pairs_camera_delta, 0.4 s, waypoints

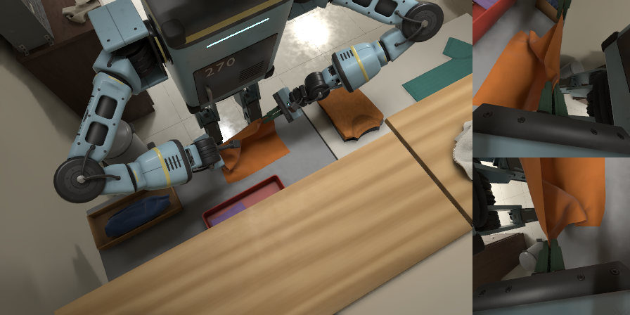R -82 -17 1001, 1 -2 100, 51 86 1, 2. L 106 -137 1041, -74 44 52, -52 -86 -2, 2. Base. Camera 1045, -6 -37 -93

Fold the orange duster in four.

R: position x=-2 y=+2 z=+18 rotation rx=+1.4 ry=-0.7 rz=+0.2 grip=+1 | L: position x=-1 y=+4 z=+19 rotation rx=+1.1 ry=-1.0 rz=+0.4 grip=+1 | base forward=+0 left=+0 turn_left=+0.0
